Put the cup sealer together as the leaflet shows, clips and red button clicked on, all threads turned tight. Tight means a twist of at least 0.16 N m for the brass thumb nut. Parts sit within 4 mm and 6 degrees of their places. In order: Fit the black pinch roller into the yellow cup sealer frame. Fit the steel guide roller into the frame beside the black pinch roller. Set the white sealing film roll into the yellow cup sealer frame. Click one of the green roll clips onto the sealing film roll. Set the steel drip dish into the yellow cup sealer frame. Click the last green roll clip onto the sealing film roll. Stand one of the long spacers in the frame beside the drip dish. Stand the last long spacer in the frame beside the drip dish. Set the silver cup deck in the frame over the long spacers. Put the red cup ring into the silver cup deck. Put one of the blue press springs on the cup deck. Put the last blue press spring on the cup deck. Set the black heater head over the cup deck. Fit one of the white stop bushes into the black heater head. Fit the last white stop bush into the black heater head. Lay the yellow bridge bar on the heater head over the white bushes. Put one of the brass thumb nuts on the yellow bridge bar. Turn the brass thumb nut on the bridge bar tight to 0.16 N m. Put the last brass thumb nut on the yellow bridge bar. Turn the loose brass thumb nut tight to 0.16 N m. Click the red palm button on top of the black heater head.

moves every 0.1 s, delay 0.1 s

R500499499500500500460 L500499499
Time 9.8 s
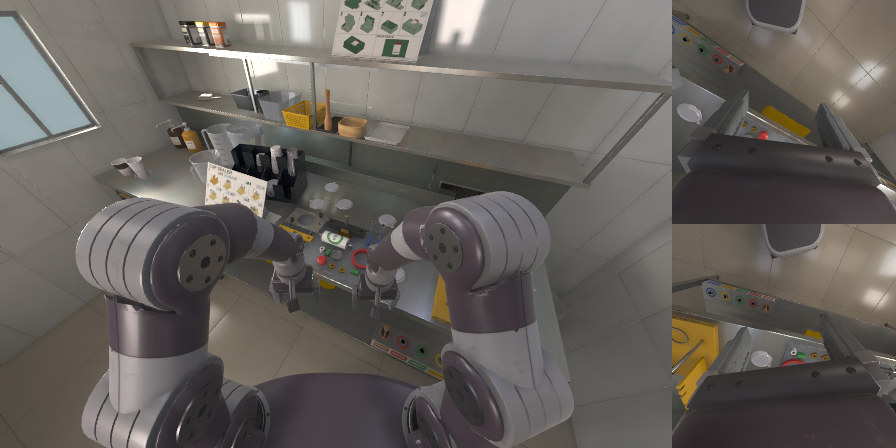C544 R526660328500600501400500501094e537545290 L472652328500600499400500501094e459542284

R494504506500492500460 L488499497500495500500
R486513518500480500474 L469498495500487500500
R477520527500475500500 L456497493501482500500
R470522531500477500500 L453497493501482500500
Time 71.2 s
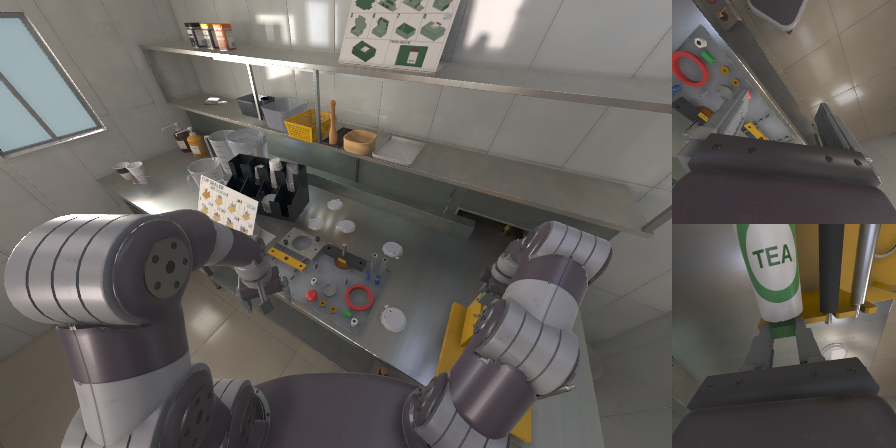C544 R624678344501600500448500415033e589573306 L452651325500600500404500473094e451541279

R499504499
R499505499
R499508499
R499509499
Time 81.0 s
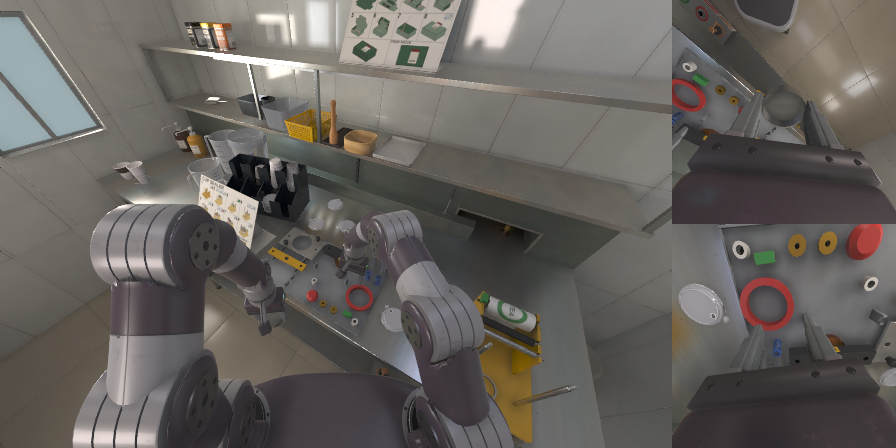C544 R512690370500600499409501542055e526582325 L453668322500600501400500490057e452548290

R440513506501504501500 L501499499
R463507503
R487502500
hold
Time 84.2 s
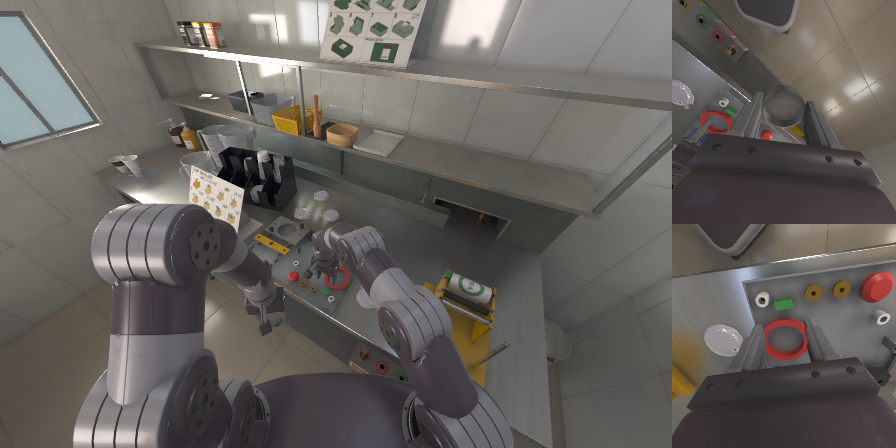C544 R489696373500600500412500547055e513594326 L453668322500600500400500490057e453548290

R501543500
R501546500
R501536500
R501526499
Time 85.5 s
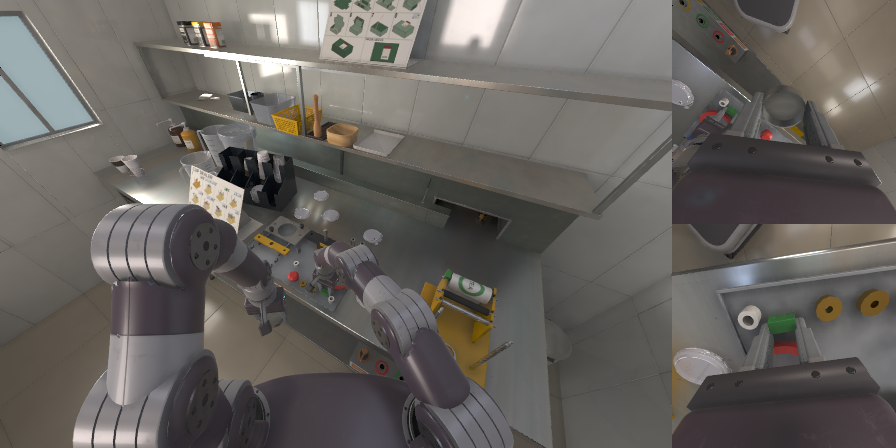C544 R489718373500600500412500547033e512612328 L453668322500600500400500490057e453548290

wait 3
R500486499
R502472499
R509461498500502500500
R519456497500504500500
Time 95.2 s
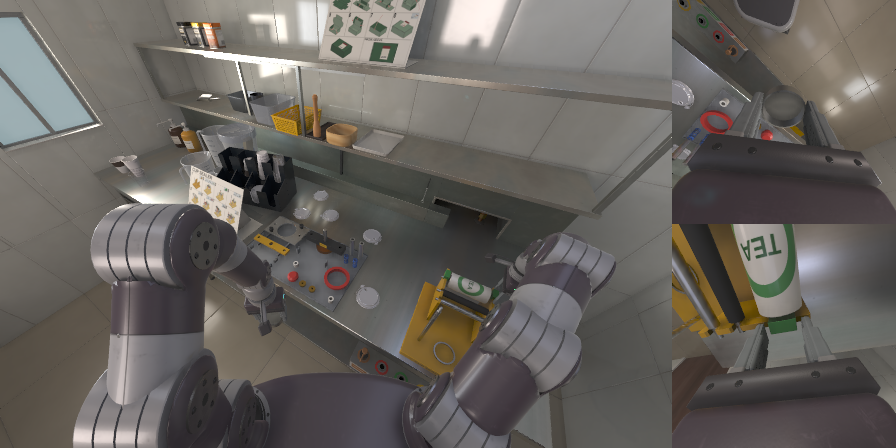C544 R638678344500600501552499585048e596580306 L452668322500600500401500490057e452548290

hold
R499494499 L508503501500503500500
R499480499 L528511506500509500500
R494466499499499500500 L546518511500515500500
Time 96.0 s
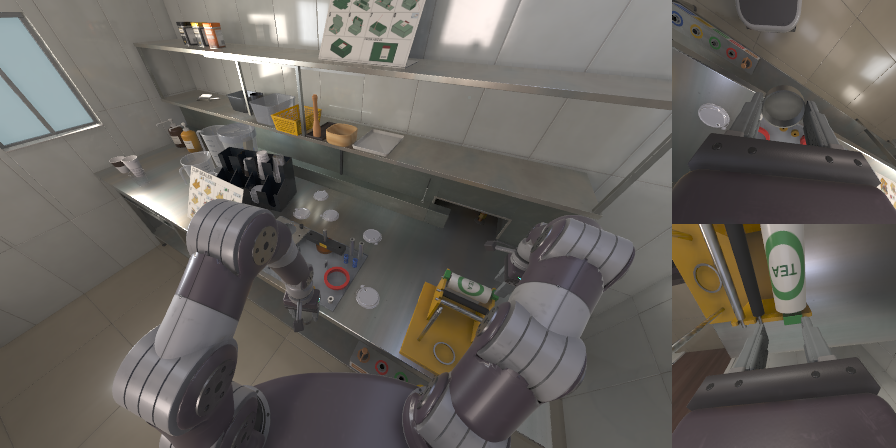C544 R630663344501600500548499588048e588568302 L474677327499600500401499515057e465555300

R447470495499491501500 L553520511500517499500
R446477493499491501500 L554520512500517498500
R444487489499490501500 L554521512500517498500
R442494485500488501500 L546518510500515499500
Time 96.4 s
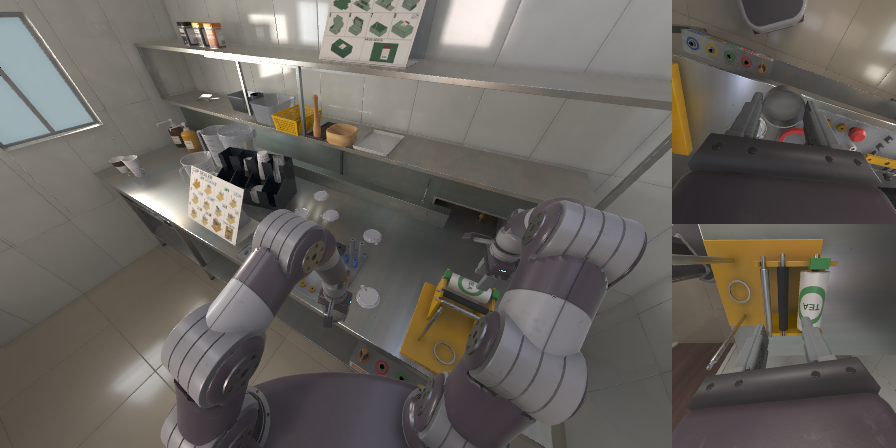C544 R606649343501600500534499594048e574554296 L501687334499600500409499542057e481566306

R442497480500488502500 L525509505501509499500
R444496476499488502500
R445494471499488501500
R447492468500487501500
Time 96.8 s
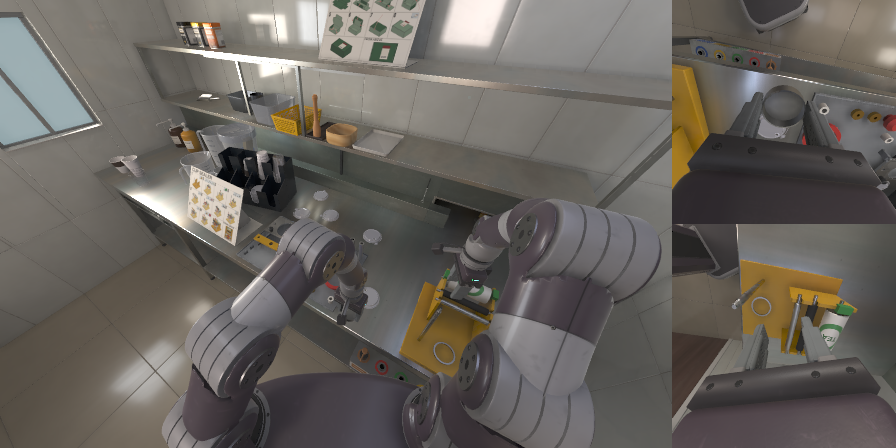C544 R582648334500600500517500599048e560547288 L510691336500600500414500552057e489572308

R451491466499487501500
R460492470499489501500
R477495482
hold
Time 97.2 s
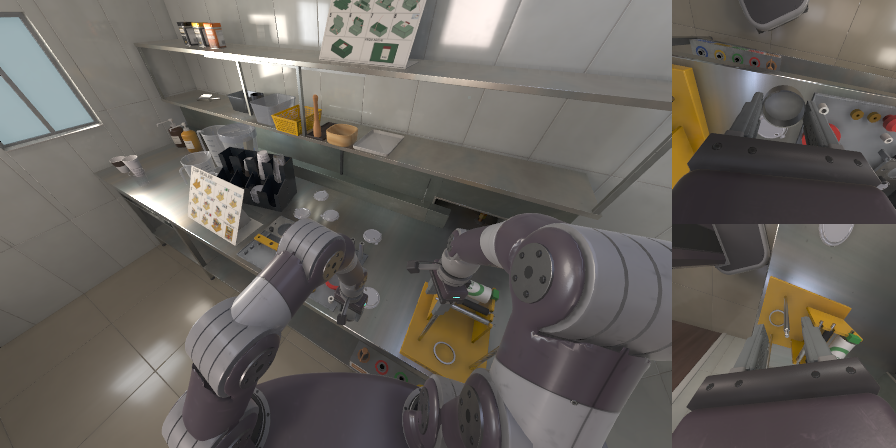C544 R565645323501600500500500600048e550541274 L510691336500600501414500552057e489572309

L500500500
hold
hold
hold
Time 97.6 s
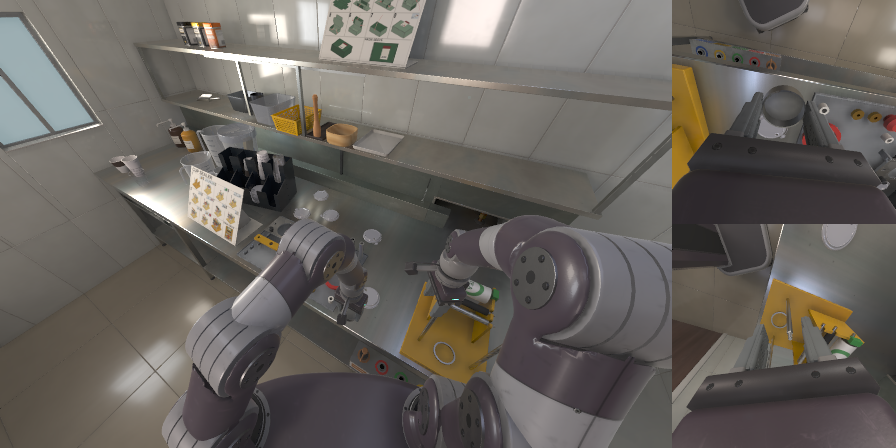C544 R564645322500600500500500600048e550541272 L510691336500600500414500552057e489573308

L498498498
hold
L498499499
hold
hold
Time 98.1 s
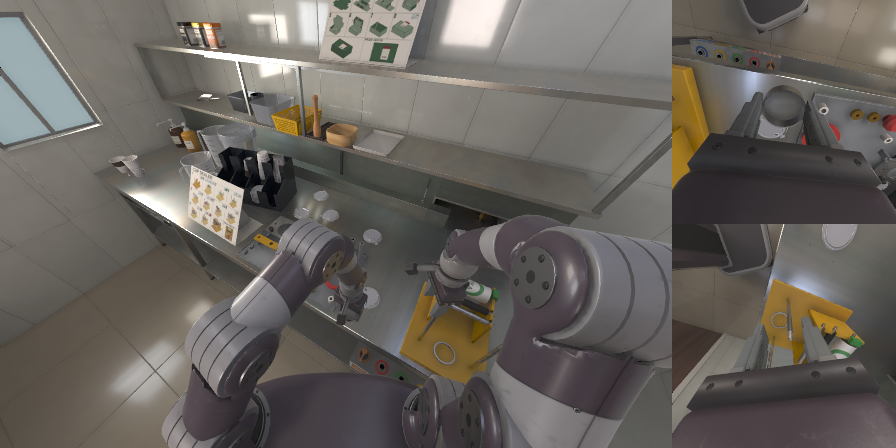C544 R564645322500600500500500600048e550541273 L510691336500600501414500552057e489572308

hold
B497495496
B490486487
B482474477
B474464467
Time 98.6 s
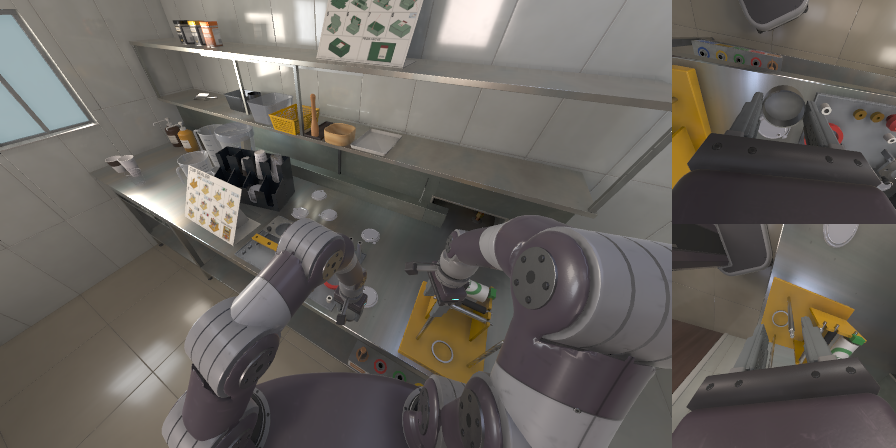C544 R565645321500600499500501600048e552541271 L511691335501600500414500552057e491572307

B468456460
B464452456
B463451455
B465454457
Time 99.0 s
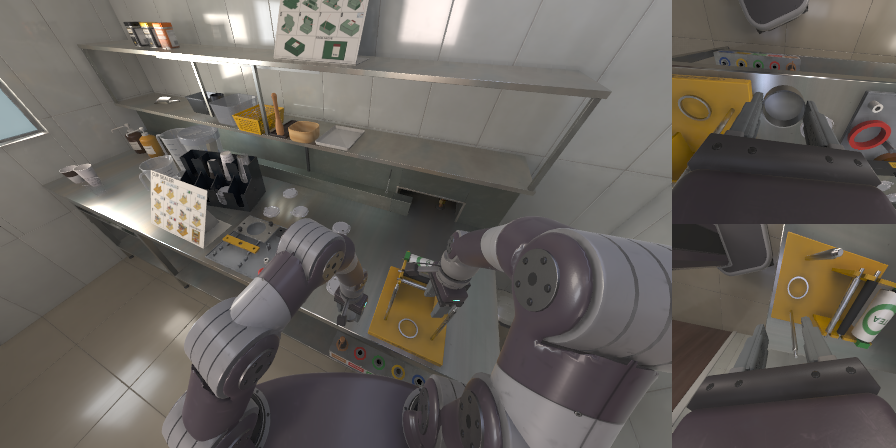C544 R564645321500600500500500600048e549541272 L510691335500600501414499552057e489572307

B470459462
B475466469
B482475477
B491487488
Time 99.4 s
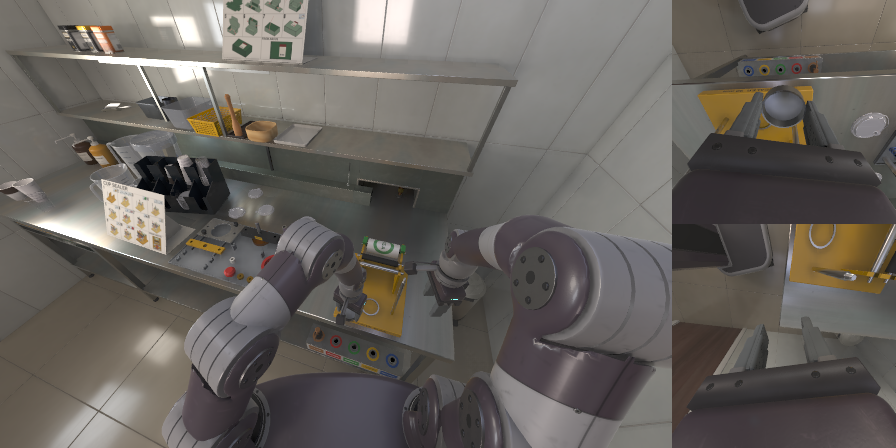C544 R563645322499600500500500600048e548541273 L509691336500600501414499552057e487572309

hold
hold
hold
hold
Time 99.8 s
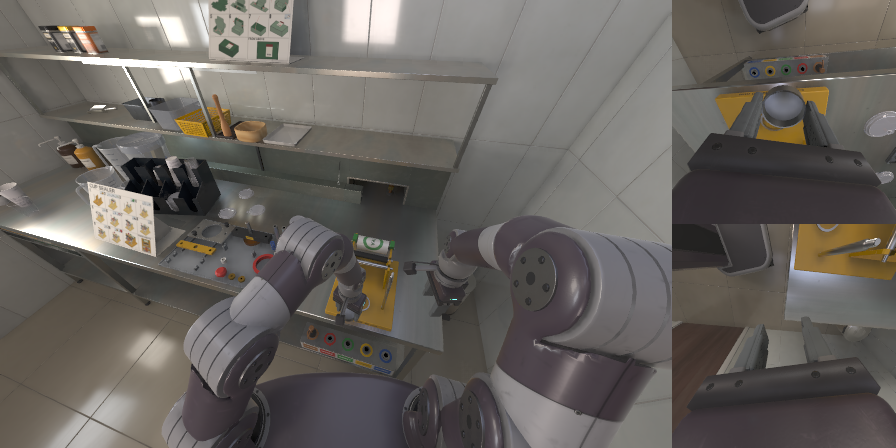C544 R563645322500600500500500600048e549541273 L509691336500600501414500552057e488572309

hold
hold
hold
hold
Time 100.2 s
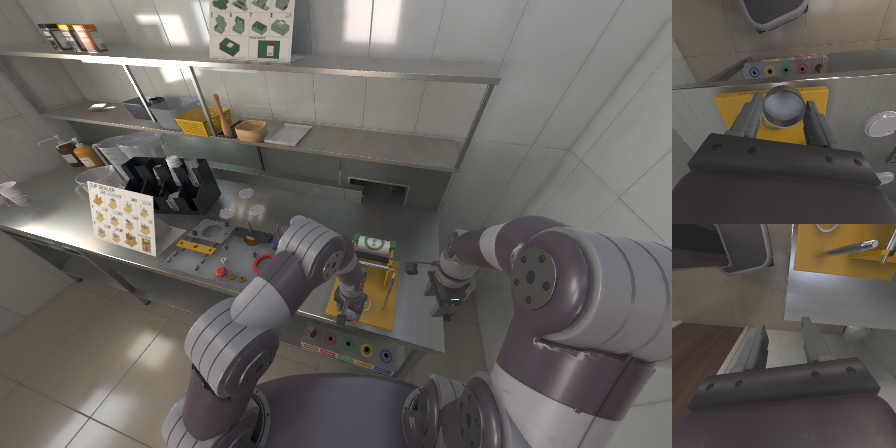C544 R564645322500600500500500600048e549541273 L510691336500600501414499552057e489572308

L500501503
L513510519
L527519537
L533524546
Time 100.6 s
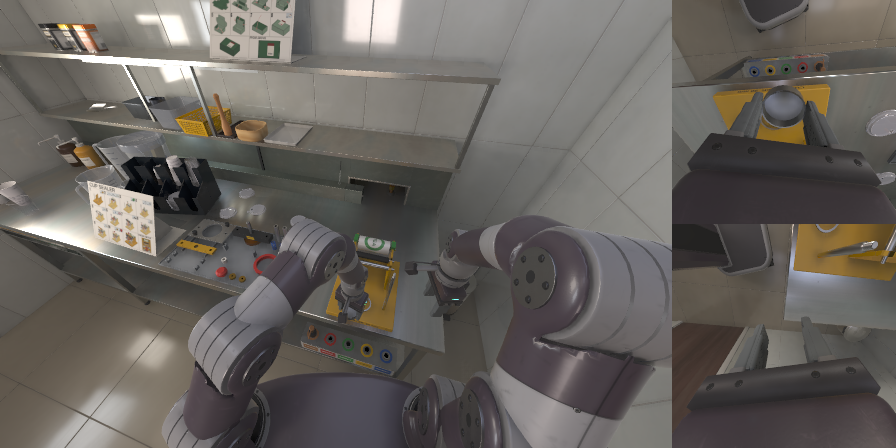C544 R564645322500600500500500600048e550541273 L512693339500600500414500552057e491575311

L532523545501500499500
L521515530
L509506513
hold
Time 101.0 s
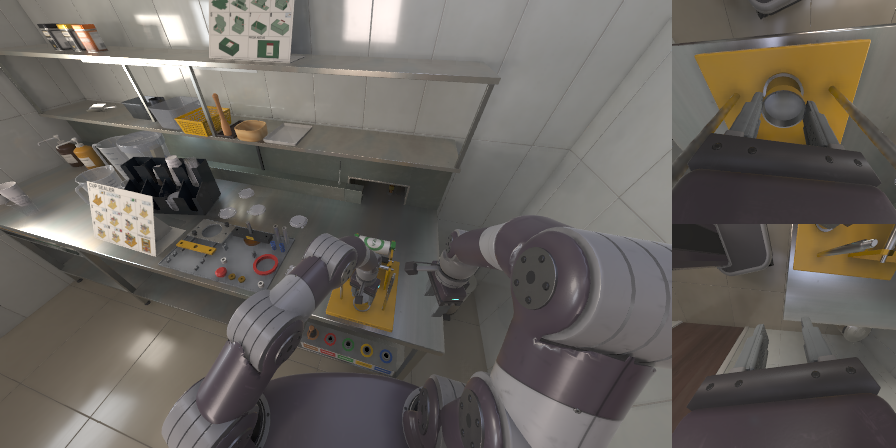C544 R564645322500600500500500600048e549541272 L524702356499600500414500552057e496593318

hold
hold
hold
hold
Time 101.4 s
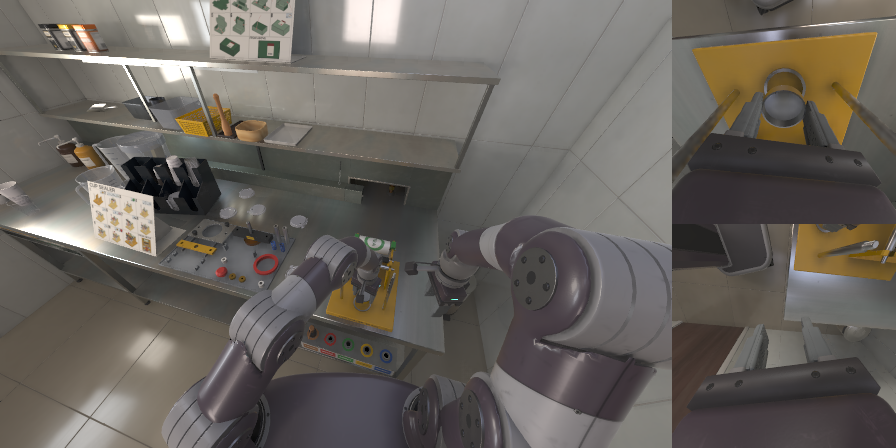C544 R564645322500600500500500600048e550541273 L525702357500600501414500552057e496594319

hold
L498513497
L496525495499500501500
L497523496
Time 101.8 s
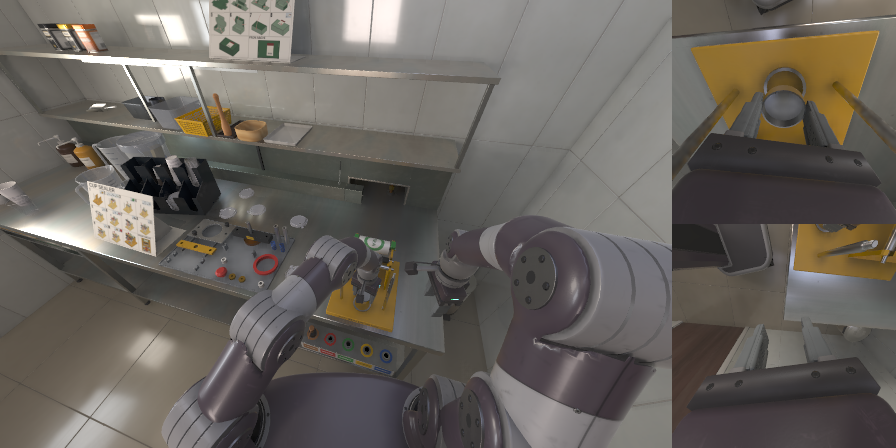C544 R564645322500600500500500600048e550541273 L525704357500600501414500552057e497595319

L499514499
L499510499
L499507499
L499503499
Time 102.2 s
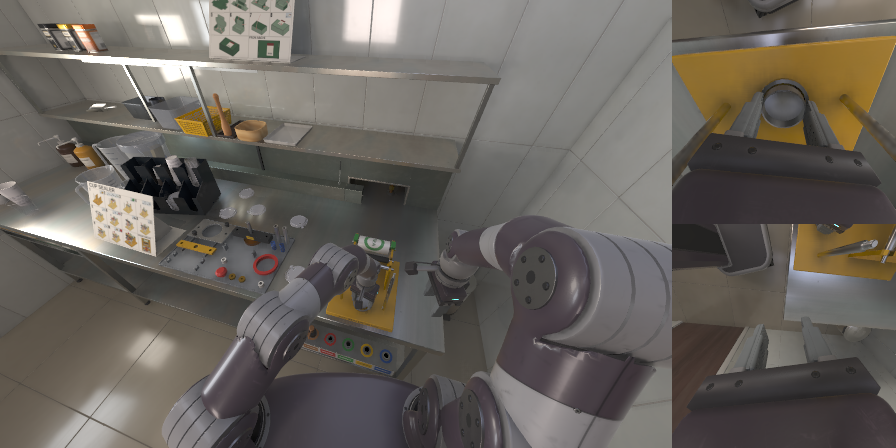C544 R564645322500600500500500600048e550541272 L524712356499600499414499552057e497602320

L499503499
hold
hold
hold
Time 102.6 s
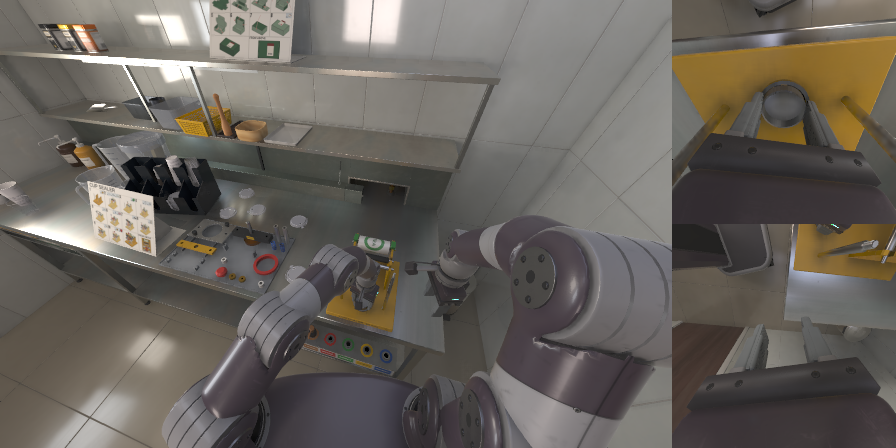C544 R564645322500600500500500600048e550541273 L524713356499600500414500552056e498603320

L499499499
hold
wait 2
L499499499500500500516
hold
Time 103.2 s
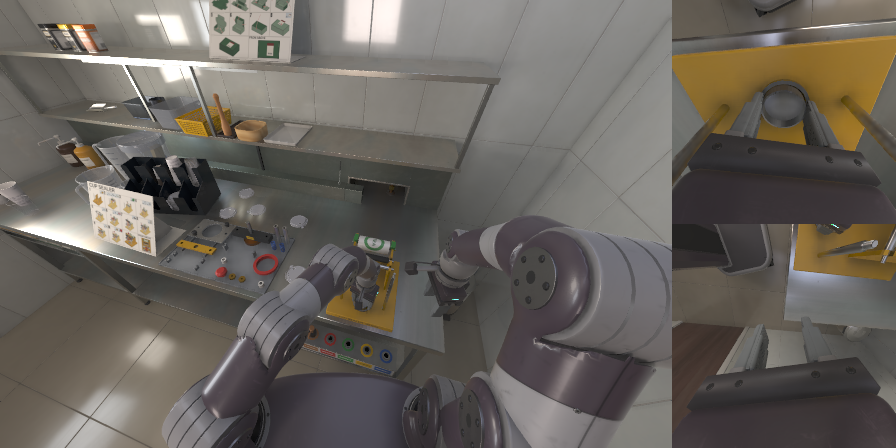C544 R564645322500600500500500600048e550541272 L524713356499600500414500552057e498602320

hold
hold
L499498499
L499486499
L498472498
